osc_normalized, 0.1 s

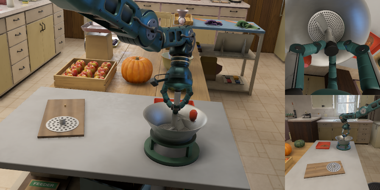R 612 81 980, 15 11 -98, 76 62 19, 28, tips 0 -26 152, 17 10 151, -19 11 152. Base. Camera -171 -489 1430, 67 63 -40, 70 -72 5

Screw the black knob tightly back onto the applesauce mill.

[0.000, 0.004, -0.001, 0.003, 0.005, -0.359, 0.82, 0.000, 0.000, 0.000, 0.000, 0.000, 0.000, 0.000, 0.000, 0.000, 0.000, 0.000, 0.000]
